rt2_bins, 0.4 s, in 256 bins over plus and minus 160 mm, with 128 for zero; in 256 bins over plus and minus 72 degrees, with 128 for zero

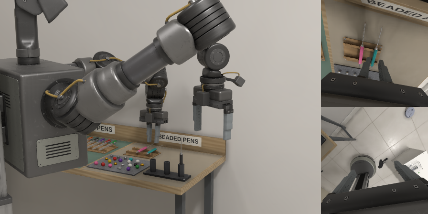R 427 -346 278, 0 0 -100, 0 -100 0, 110. L 672 284 65, -9 -5 -99, 43 -90 1, 24. Camera -478 -1349 640, 58 79 -21, 81 -59 -1

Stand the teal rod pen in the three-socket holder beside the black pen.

0 128 128 128 128 128 128 0 127 128 113 128 128 128 200
